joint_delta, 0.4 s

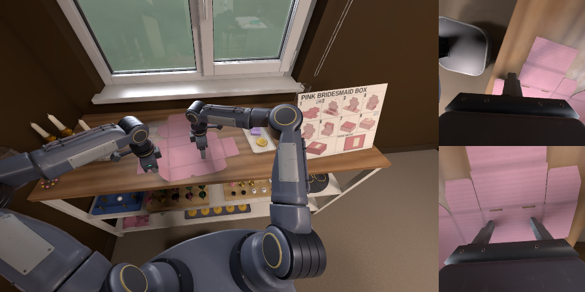R joints 10 64 53 77 -65 80 -35, 541 -54 14, 0 0 -100, -100 2 0, 80. L joints 31 47 65 103 -61 79 -24, 446 151 59, 0 1 -100, 98 19 1, 0. Torso joints 375. Base. Head -14 50. Camera 44 -17 625, 62 -15 -77, -24 -97 0

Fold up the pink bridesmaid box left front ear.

R502509494502495488508501 L401561480477475504508501 T498 B500500500
